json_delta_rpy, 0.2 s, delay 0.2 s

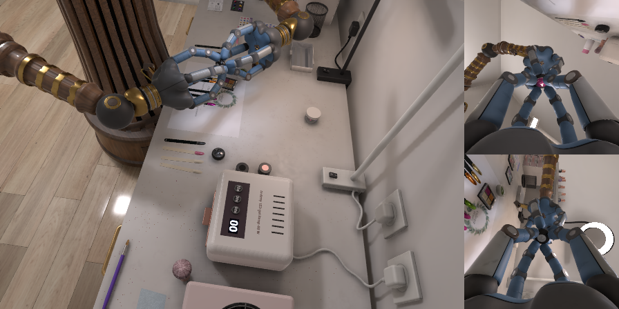R 638 12 907, 2 100 -1, 64 0 77, 22, tips 0 -22 179, 24 9 180, -12 20 178, -20 1 179. L 637 47 909, 2 -100 -2, 51 2 -86, 17, tips 0 18 177, 22 -5 178, -5 -19 178, -19 2 178. Camera 1131 -360 1442, -40 38 -84, 61 79 7

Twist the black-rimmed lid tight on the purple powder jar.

{"right": {"grip": 0.04, "thumb": {"thumb_x": 0.0, "thumb_y": 1.2, "thumb_z": -0.7}, "index": {"index_x": -1.2, "index_y": -2.2, "index_z": -0.1}, "middle": {"middle_x": 3.1, "middle_y": 0.3, "middle_z": -0.1}}, "left": {"grip": 0.01}}
